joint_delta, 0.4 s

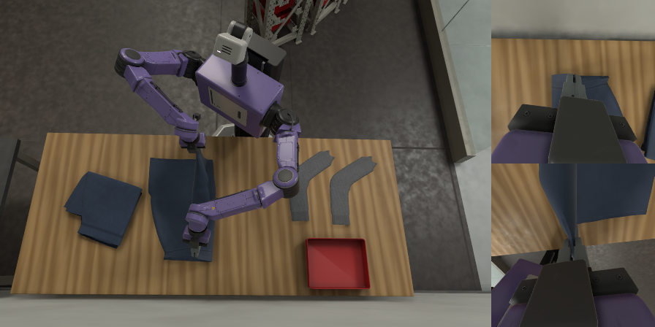R joints 130 23 79 109 -21 -96 75, 357 10 1034, -5 8 -100, 55 -83 -9, 10. L joints 113 35 64 81 -80 -80 96, 689 243 960, 53 22 -82, 40 -92 0, 3. Torso joints 669. Base. Camera 671 413 2274, -29 -16 -94, -57 82 4

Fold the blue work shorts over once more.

R475553448542416509458496 L464439498437491532486497 B500500500
